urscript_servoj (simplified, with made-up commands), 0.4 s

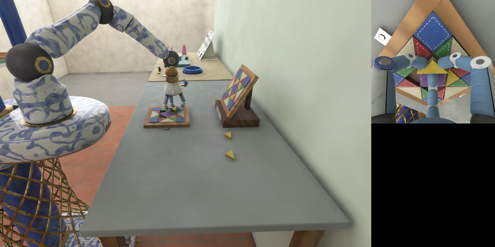R joints -68 62 -41 90 50 48 81, 452 332 28, 1 -1 -100, 27 -96 1, 21, tips 0 -19 132, 16 9 132, -16 9 132. Torso joints 581. Base. Camera 505 -609 470, 1 87 -49, 100 -1 -1
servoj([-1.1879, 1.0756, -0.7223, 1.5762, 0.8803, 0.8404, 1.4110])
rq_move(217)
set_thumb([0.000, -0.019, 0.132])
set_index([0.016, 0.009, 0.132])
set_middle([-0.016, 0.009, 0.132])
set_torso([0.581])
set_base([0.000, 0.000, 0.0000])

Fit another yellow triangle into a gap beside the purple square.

servoj([-1.1802, 1.0885, -0.7128, 1.5711, 0.8874, 0.8299, 1.4059])
rq_move(245)
set_thumb([0.000, -0.018, 0.131])
set_index([0.014, 0.007, 0.130])
set_middle([-0.014, 0.008, 0.131])
